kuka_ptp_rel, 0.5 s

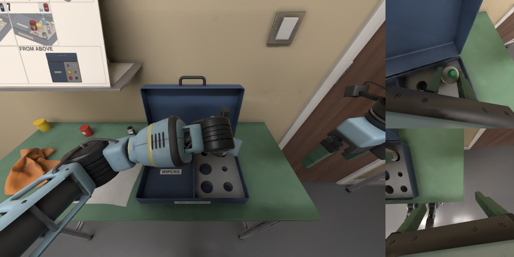R joints 20 123 20 129 117 -70 35, 391 -329 193, 8 3 -100, 18 -98 -1, 110. L joints 100 4 -76 100 40 -86 57, 521 -116 80, 51 -30 -80, -51 -86 0, 32. Torso joints 345. Base. Head 0 44. Camera 217 0 460, 72 0 -69, 0 -100 0

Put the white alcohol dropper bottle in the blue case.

L: PTP_REL {A1 -1.11, A2 0.17, A3 -0.77, A4 -0.42, A5 -1.16, A6 1.07, A7 -0.02}
L: GRIP(26.9)
